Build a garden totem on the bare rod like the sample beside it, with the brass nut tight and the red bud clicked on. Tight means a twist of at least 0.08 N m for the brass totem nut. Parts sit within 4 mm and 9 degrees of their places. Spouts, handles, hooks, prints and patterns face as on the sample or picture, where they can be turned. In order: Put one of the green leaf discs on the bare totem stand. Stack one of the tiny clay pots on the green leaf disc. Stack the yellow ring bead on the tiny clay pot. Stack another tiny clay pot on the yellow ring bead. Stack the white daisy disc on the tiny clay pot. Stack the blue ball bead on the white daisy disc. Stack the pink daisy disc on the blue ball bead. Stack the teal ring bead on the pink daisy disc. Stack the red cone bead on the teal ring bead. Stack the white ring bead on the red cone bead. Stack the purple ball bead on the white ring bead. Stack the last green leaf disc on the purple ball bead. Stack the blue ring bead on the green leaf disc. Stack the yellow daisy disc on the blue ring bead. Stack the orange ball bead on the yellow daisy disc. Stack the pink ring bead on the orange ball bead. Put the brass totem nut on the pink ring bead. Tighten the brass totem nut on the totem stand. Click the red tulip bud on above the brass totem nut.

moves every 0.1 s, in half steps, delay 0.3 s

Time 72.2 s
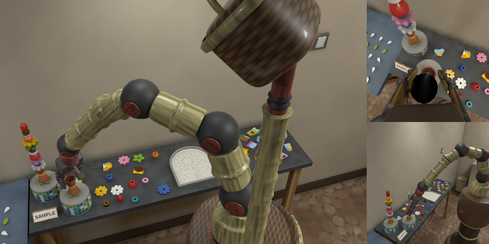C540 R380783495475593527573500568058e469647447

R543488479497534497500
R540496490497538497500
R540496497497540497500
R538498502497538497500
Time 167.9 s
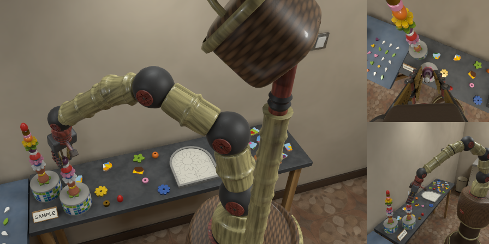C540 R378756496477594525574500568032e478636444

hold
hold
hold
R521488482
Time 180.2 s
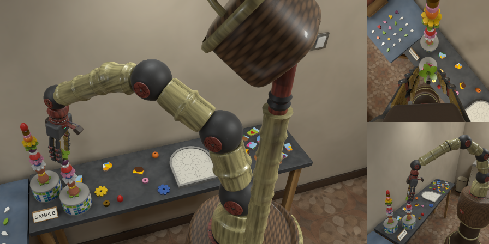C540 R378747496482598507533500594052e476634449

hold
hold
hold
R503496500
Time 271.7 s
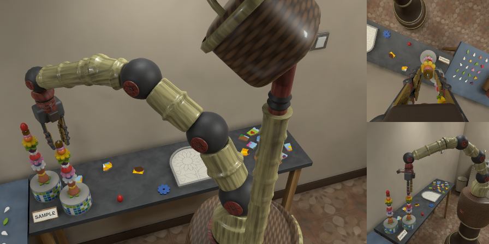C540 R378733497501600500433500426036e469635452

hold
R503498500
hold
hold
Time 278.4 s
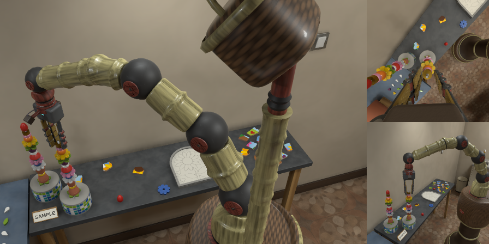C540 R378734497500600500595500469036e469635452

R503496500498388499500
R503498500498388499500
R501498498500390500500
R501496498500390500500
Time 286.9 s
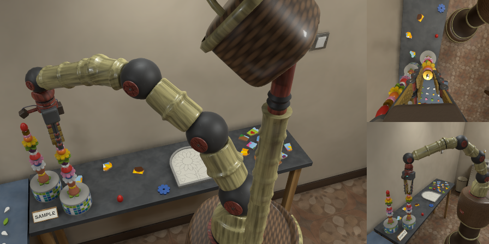C540 R378734497500600500546500411026e469635452

hold
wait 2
R503496497500498500514
hold
hold
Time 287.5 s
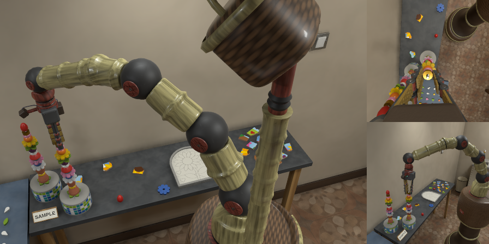C540 R378734497500600500546500411026e469635452

hold
hold
R503498500
hold
hold
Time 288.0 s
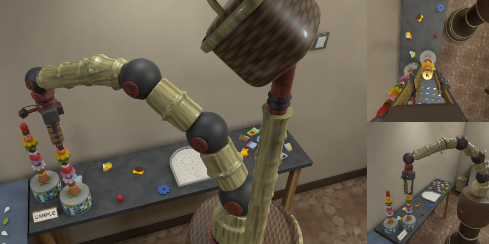C540 R378734497500600500546500411037e469635452

hold
R503492500
R503470500
R506446500
R513438503502490501500
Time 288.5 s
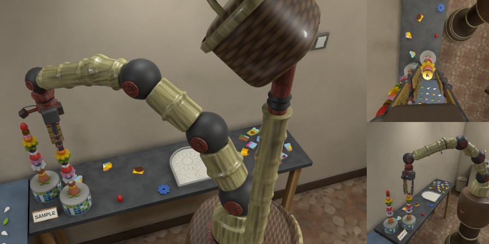C540 R378734497500600500547500411040e469635452

R526448507500478500500
R549464514500468500500
R569480521500464500500
R578498523500462500500
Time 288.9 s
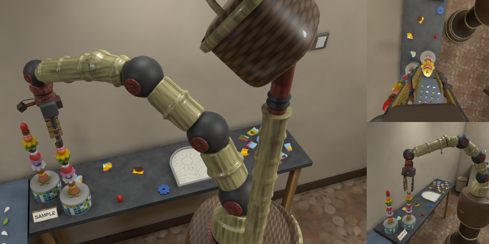C540 R380724497500600501551501414040e473631451

R577516522498462499500
R571538517498462499500
R560550513500462500500
R553560509501462498500
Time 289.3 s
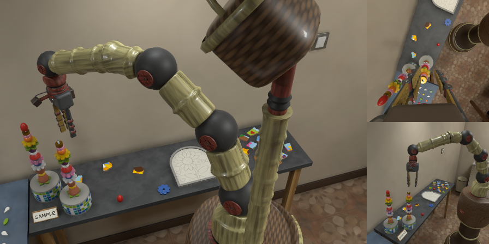C540 R394722501499600500572501431040e483624451

R546566505501462498500
R537574503500462500500
R531578501500462500500
R528580498501462498500
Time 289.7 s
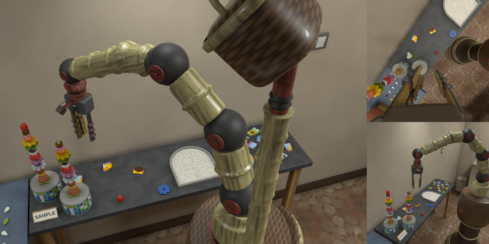C540 R406734504499600500589501454040e488624452

R525582495501462498500
R522584493500462500500
R519584493500462500500
R521586492500462500500
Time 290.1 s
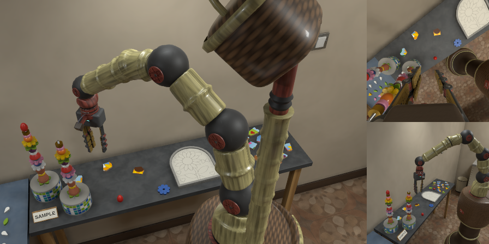C540 R412751504500600500598500480040e486628454

R518586492502462501500
R518584492502464501500
R519584490500464500500
R519582490500462500500
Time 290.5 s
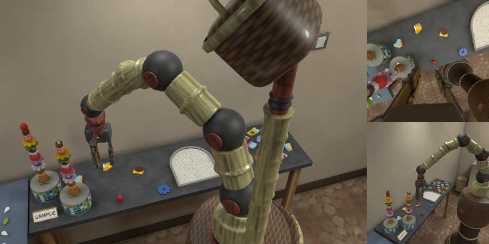C540 R416771503500600500600500509040e481634458

R521582492502462501500
R519576493500462503500
R521574492499462502500
R517562493500466500500
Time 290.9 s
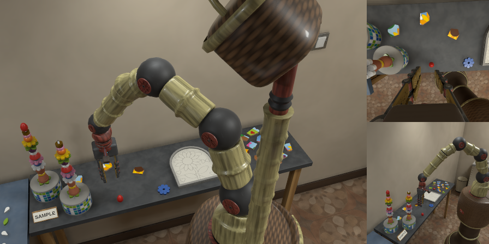C540 R420789502500600500593500536040e476643462

R515554495502470501500
R508536497502476501500
R507522498500482500500
hold
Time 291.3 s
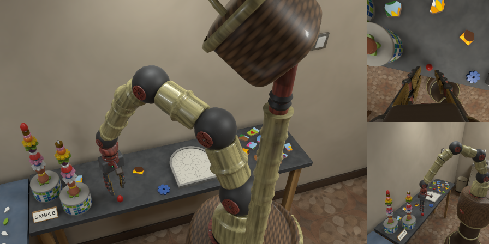C540 R423803501500600499582500557040e473649465

R503500497
R501496498502500501500
hold
hold
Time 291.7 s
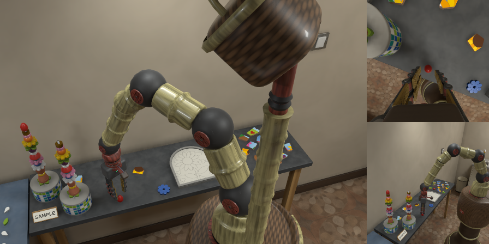C540 R424810500500600499574500568040e471653467

R500514500
R500530503
R502540501
R500534500500500500494
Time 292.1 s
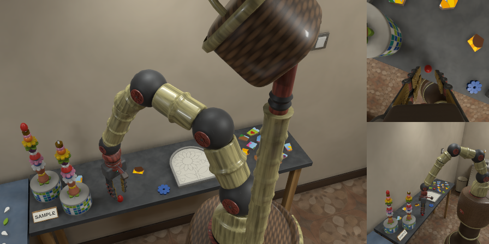C540 R424810500499600500574500568040e471654467

R501526498
R501518498
hold
hold
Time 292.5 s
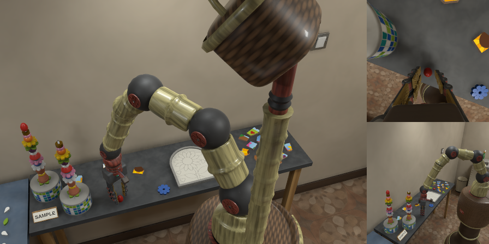C540 R424817501500600500574500568040e469659469

R501496498
R501498498500500500481
hold
hold
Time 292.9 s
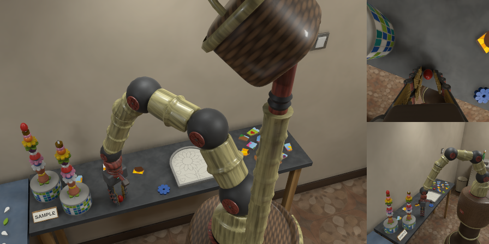C540 R424820501500600500574500568034e468661470

hold
hold
hold
hold
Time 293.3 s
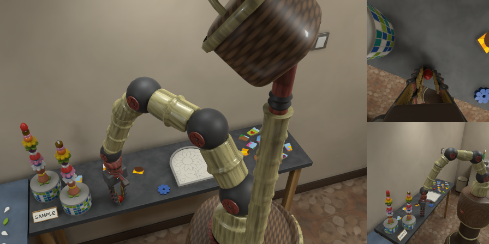C540 R424820501500600500574500568026e468661470

hold
R501470498
R498442499
R487414497
R478402494500502500500
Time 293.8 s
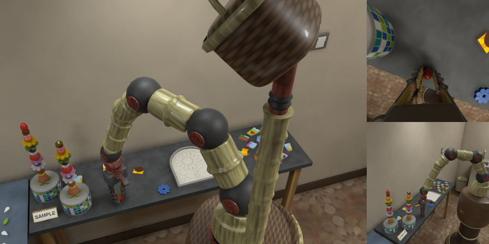C540 R424820501500600500574500568026e468661470

R471396496
R470396495
R471394496
R473392498
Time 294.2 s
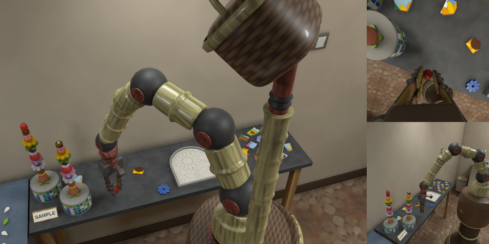C540 R421802500499600500574500567026e472650465

R477392499
R480392499
R484392500
R486390498
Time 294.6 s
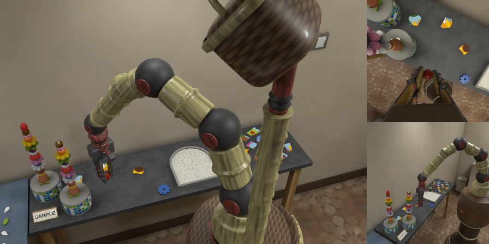C540 R414777500499600500574500567026e479636458

R486390498500498500500
R484390500
R479392500498496499500
R472396499
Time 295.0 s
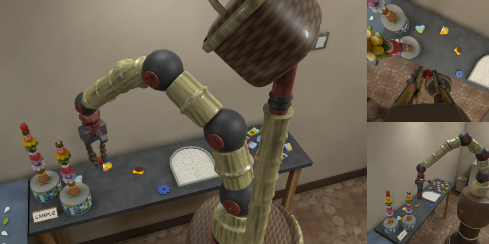C540 R410754500499600500574501568026e485627452

R460402497501498498500
R447410494501498498500
R428426491
R416446490
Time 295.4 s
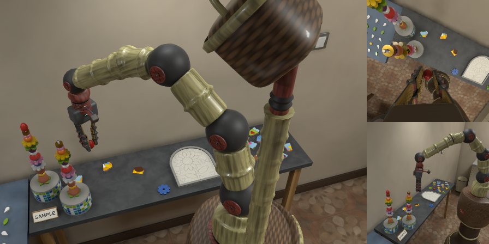C540 R405735500500600500572501569026e488623450

R413474487499502502500
R420494488500504503500
R443512490
R466518494
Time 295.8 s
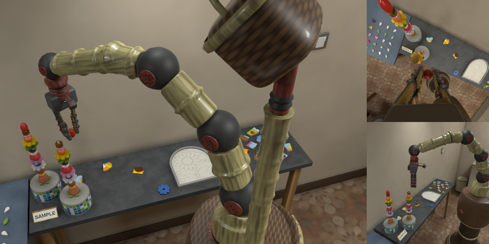C540 R389721498501600500572499570026e481625450

R487512497
hold
hold
hold
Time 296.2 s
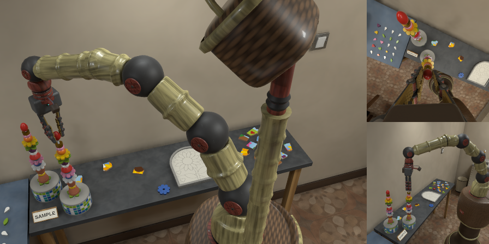C540 R378724497500600500573500568026e471632451

hold
hold
R503498500
hold
